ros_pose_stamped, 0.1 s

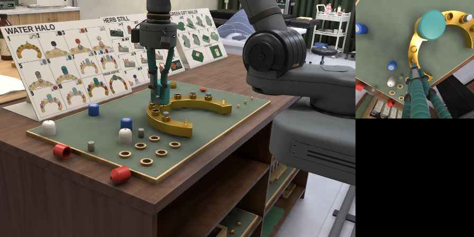R 545 22 111, -1 1 -100, 3 -100 -1, 16. Base. Camera -78 850 426, 52 -78 -35, -82 -56 4
pose: {position: {x: 0.5445, y: 0.0225, z: 0.1107}, orientation: {x: -1.000, y: -0.013, z: 0.005, w: 0.005}}
gripper: {position: 0.0161}
base: {forward: 0.0000, left: 0.0000, turn_left: 0.000}

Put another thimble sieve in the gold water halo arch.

pose: {position: {x: 0.5451, y: 0.0223, z: 0.1011}, orientation: {x: -1.000, y: -0.013, z: 0.002, w: 0.002}}
gripper: {position: 0.0114}
